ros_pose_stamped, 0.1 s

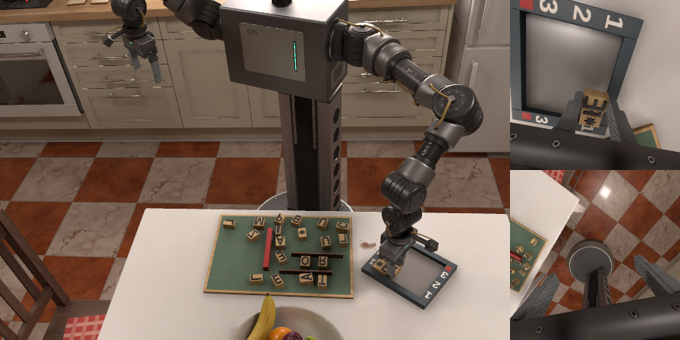R 370 -301 1192, 0 0 -100, -34 -94 0, 110. L 469 518 803, 0 0 -100, 96 -26 0, 35. Camera 1389 721 1999, -62 -42 -66, -48 87 -10
right_pose: {position: {x: 0.3703, y: -0.3005, z: 1.1917}, orientation: {x: 0.985, y: -0.174, z: -0.001, w: 0.000}}
right_gripper: {position: 0.1100}
left_pose: {position: {x: 0.4693, y: 0.5176, z: 0.8032}, orientation: {x: -0.795, y: -0.606, z: 0.002, w: 0.002}}
left_gripper: {position: 0.0349}

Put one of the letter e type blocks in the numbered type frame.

right_pose: {position: {x: 0.3706, y: -0.3006, z: 1.1916}, orientation: {x: 0.985, y: -0.175, z: -0.001, w: 0.000}}
left_pose: {position: {x: 0.4698, y: 0.5167, z: 0.7890}, orientation: {x: -0.795, y: -0.606, z: 0.001, w: 0.002}}
left_gripper: {position: 0.0290}
